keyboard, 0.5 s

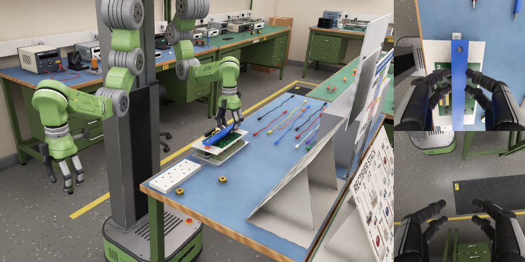R -361 546 794, 0 100 0, 77 0 -64, 49, tips 18 -33 147, 18 33 147, -18 32 146, -18 -32 147. L 154 580 1258, 7 100 -6, 81 -9 -59, 22, tips 19 18 146, 18 -20 146, -18 -20 146, -18 18 146. Base. Camera 1472, 1 43 90, 100 -3 0

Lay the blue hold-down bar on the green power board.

L> f6 x15
